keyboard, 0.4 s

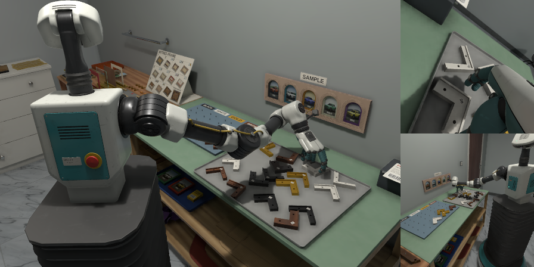R 407 712 1017, 1 100 -2, 48 -3 -88, 83, tips 15 -2 124, 24 96 125, 6 96 125, -10 40 66, -22 39 60. Base. Camera 754, -3 47 88, 100 6 0

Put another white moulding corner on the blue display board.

> a1 f17 x7 thumb 0 6 0 index 0 -5 0 middle 0 -5 0
